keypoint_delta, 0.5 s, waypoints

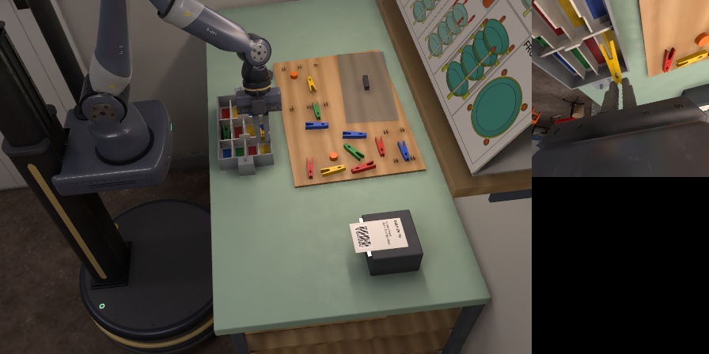R -88 988 939, 2 92 -40, 100 -1 4, 10. Base. Camera 1922, -6 77 63, 100 8 0

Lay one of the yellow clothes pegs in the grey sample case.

R500535501501498497492498497 B500500500
